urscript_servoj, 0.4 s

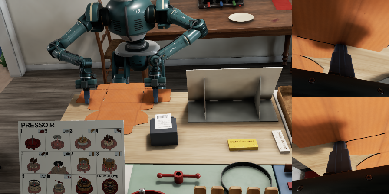R joints 61 42 -72 100 47 -76 57, 544 -192 16, 43 0 -90, 0 100 0, 0. L joints 89 41 -110 100 60 -59 71, 545 185 17, 43 0 -90, 0 100 0, 0. Torso joints 324. Base. Camera 2120 410 1021, -84 -15 -52, -11 99 -9
servoj([1.0595, 0.7399, -1.2624, 1.7453, 0.8269, -1.3301, 0.9897]) # right
rq_move(255) # right
servoj([1.5551, 0.7159, -1.9181, 1.7414, 1.0446, -1.0289, 1.2443]) # left
rq_move(255) # left
set_torso([0.324])
set_base([0.000, 0.000, 0.0000])

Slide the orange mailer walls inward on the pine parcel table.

servoj([1.0616, 0.7464, -1.2598, 1.7534, 0.8433, -1.3395, 0.9871]) # right
rq_move(162) # right
servoj([1.5586, 0.7154, -1.9176, 1.7501, 1.0569, -1.0420, 1.2440]) # left
rq_move(162) # left
